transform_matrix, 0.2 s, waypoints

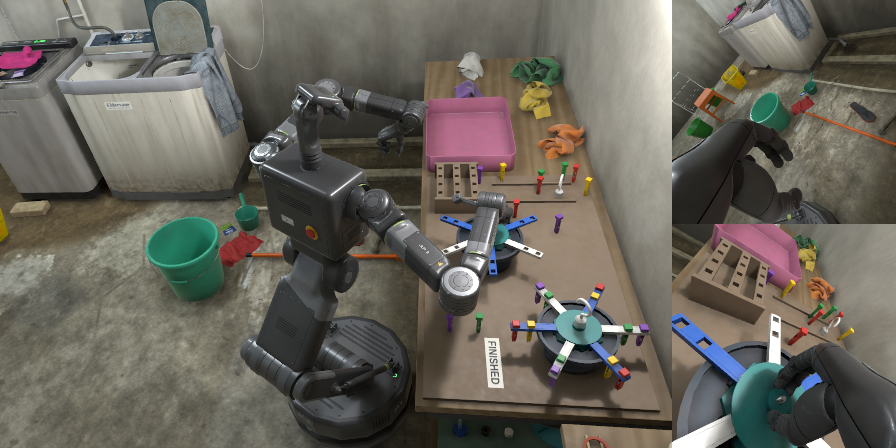R 326 -414 138, 1 3 -100, 97 22 2, 23, tips 15 26 124, 24 64 126, 6 64 125, -10 43 56, -22 41 51. L 474 72 166, 0 1 -100, 8 -100 -1, 33, tips 15 -23 124, 24 -71 125, 6 -71 125, -10 -40 66, -21 -39 60. Base. Camera -872 -996 1352, 52 55 -66, 65 -75 -12
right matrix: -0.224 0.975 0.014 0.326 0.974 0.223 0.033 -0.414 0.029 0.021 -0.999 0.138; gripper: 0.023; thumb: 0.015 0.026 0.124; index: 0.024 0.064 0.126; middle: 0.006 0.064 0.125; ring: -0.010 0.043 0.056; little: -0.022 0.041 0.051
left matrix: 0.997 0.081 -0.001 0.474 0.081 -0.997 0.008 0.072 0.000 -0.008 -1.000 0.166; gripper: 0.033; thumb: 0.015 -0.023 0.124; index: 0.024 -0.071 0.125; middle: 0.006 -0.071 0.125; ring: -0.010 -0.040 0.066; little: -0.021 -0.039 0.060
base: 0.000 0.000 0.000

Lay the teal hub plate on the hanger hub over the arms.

right matrix: -0.223 0.975 0.014 0.326 0.974 0.223 0.033 -0.414 0.029 0.021 -0.999 0.135; gripper: 0.008; thumb: 0.018 0.048 0.117; index: 0.022 0.050 0.121; middle: 0.006 0.055 0.121; ring: -0.010 0.043 0.055; little: -0.021 0.041 0.051
left matrix: 0.997 0.081 -0.002 0.474 0.081 -0.997 0.008 0.072 -0.001 -0.008 -1.000 0.166; index: 0.024 -0.070 0.125; ring: -0.010 -0.040 0.065; little: -0.022 -0.039 0.059
